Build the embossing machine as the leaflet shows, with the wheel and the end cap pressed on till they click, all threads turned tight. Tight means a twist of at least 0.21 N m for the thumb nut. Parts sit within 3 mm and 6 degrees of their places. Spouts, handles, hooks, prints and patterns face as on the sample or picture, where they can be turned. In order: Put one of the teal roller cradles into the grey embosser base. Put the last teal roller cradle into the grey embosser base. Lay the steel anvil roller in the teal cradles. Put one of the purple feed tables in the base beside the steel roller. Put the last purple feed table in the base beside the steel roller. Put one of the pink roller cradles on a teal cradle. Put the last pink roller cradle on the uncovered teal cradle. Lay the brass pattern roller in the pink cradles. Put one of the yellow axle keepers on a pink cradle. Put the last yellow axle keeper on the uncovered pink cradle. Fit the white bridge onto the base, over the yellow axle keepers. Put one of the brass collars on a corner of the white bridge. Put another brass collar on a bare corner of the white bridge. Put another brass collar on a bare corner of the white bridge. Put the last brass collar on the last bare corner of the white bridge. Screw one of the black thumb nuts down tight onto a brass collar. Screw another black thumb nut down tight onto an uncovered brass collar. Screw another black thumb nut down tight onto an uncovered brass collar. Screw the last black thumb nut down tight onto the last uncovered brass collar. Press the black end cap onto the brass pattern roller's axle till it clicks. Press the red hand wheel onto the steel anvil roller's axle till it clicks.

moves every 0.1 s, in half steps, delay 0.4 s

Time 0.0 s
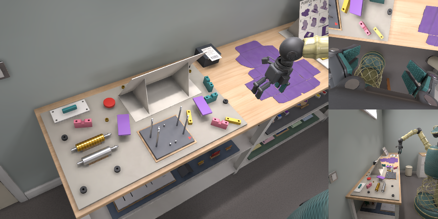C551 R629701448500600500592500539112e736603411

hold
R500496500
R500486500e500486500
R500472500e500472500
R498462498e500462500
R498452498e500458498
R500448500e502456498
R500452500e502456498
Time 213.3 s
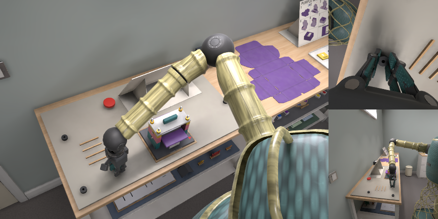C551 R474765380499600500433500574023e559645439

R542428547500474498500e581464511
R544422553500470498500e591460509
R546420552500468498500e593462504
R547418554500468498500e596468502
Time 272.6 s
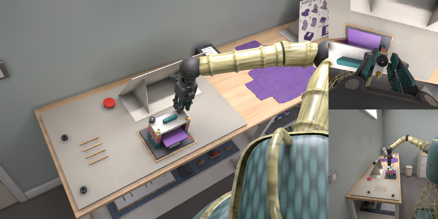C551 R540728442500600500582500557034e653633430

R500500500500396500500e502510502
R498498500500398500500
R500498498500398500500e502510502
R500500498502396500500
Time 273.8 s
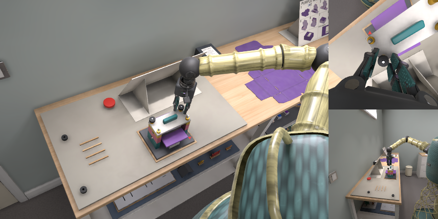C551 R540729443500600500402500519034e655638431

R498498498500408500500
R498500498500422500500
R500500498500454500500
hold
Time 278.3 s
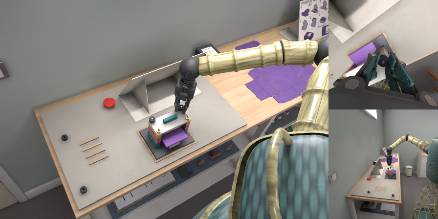C551 R539729442500600500597500475022e652630430

R498486496
R496476494500498500506
R485464485500492500500
R470456472500484500500
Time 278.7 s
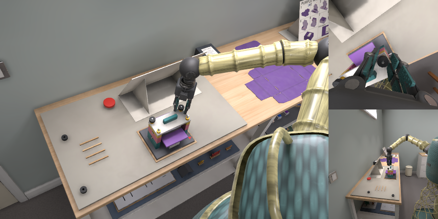C551 R540729442500600500597500476034e652630430

R454452458500474500500
R446452448500468500500e452462504
R441452443500466500500e444462505
R437456441500464500500e438462505
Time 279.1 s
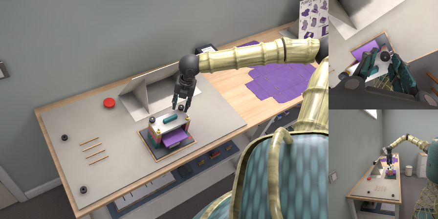C551 R537723440499600500598501480040e652628429

R437466441500464500500e434466505
R437480441500464500500e428470506
R435494441500464500500e426474508
R435508441498464500500e421482511
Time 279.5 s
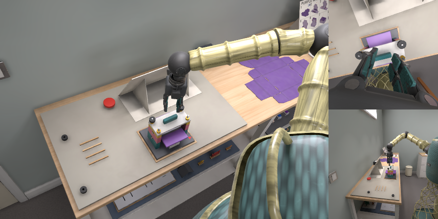C551 R526712429500600500600500504040e642619430

R437522441498464500500e417490511
R435532439500464502500e410494509
R435540439500464502500e406502510
R435544439498464500500e402510510
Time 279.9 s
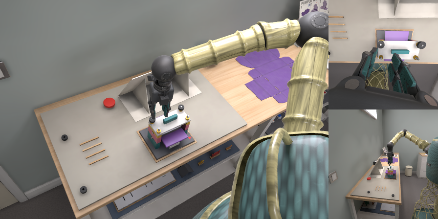C551 R512709416500600501595499531039e626612431

R435546439498464500500e402514508
R435546439500464502500e402514502
R435544441500464502500e402518498
R435544439500464500500e399522496
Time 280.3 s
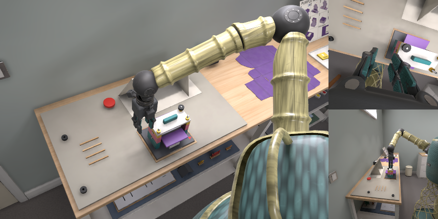C551 R497717403500600500583499556040e606610433

R435546439500464500500e401524494
R435546441498464502500e405526490
R435544441498464502500e407528486
R437544441500464502500e406532482
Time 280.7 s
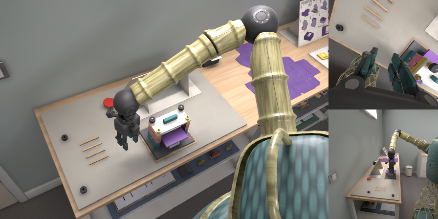C551 R483726390501600500564499577040e583613434

R435546441500464502500e408536480
R435544441500464502500e410538475
R437544441500464500500e413538473
R439542443500466500500e419540471
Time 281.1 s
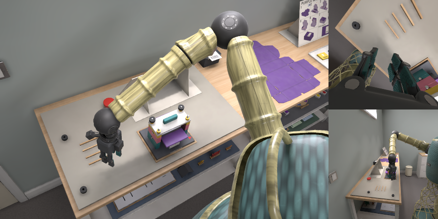C551 R469736377501600500541500591039e561618431

R444538448500470502500e429536472
R454534458500474502500e444532477
R467532469500480502500
R478530480500488502500
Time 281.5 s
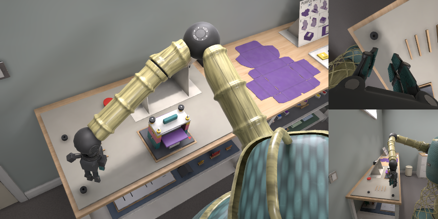C551 R455746364501600500514500599040e540627426

R489524491
R498516498500498500500
hold
R500502500
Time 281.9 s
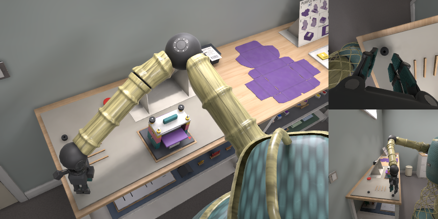C551 R445754355501600500496500600040e527634420

hold
hold
hold
R498506502498502500500
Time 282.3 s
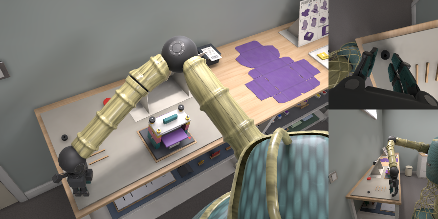C551 R445757355501600500495500600040e524636419

R496516504
R495526506498502500500e499522506
R495532506e497528506
R498526504
R500516500
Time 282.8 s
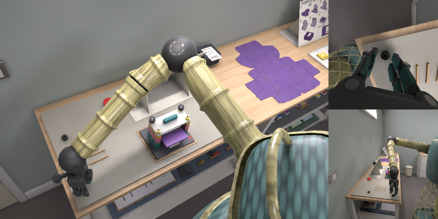C551 R444757355500600500495500600040e524637419

R500508498
R500504498
hold
R502500500500500502474
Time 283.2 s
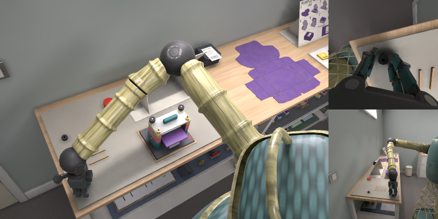C551 R443763356500600499496501600040e523641420

hold
hold
hold
hold
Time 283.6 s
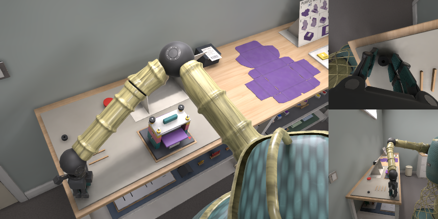C551 R443764356500600499496501600040e522642420

hold
R500494500
R502484502
R511474507500494500500
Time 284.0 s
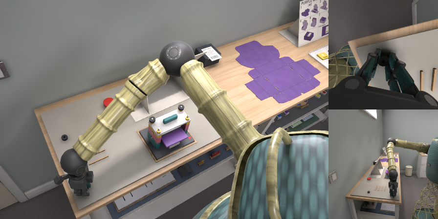C551 R444764356500600499496501600023e523642420

R526466518500486500500e534480517
R543456533500478498500e555474530
R558450543500470498500e573468536
R566444549500466500500e588462539
R568442549500464500500e591466537
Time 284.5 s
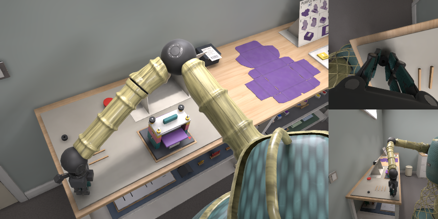C551 R445761356499600499494501600023e524639420

R568440551500462498500e595468534
R571444552502462498500e599472532
R571446552500462500500e603474528
R573450552500462498500e604482525
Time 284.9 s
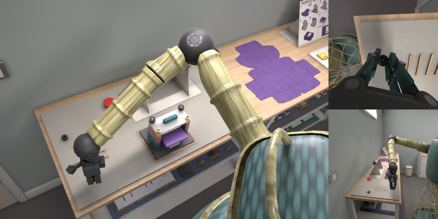C551 R456751365499600499474501596023e540632428

R575452554500462498500e610486523
R577456556502462498500e612490519
R577462558502464500500e614496515
R579466558500464500500e617502510
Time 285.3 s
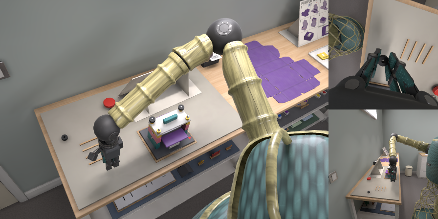C551 R472738376499600499447500585023e562626435

R579470558500462498500e615508507
R579472558500464498500e612512501
R571476554500468498500e604514497
R562480545502472498500e590514497
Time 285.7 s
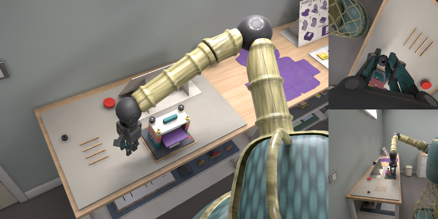C551 R488729388499600499426500567023e588624439

R549486536502476498500
R536494527500482498500
R524502518500490498500
R511510507502494500500
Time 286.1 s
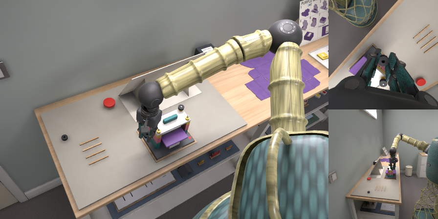C551 R505723401499600499411500545023e613627440

R502512502
R498506500500500500500
hold
hold
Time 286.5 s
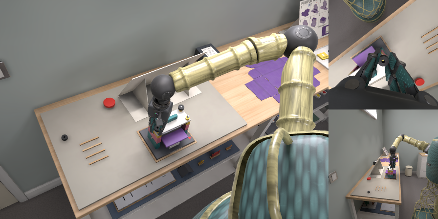C551 R514721407500600499405500532023e625629439

R500500498
hold
hold
hold
